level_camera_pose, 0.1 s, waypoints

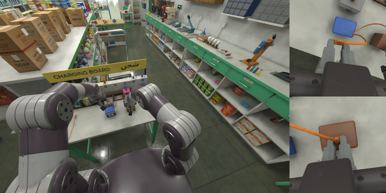R -129 681 519, -14 86 49, 96 -1 28, 11. L -313 550 427, -17 93 32, 88 0 47, 16. Base. Camera 784, 0 74 67, 100 0 0
R468670380486586549596499528011 L422637357483593532588500547016 B500500500

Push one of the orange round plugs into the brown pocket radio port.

R468672380486586549596499528000 L422638357483593532588500547000
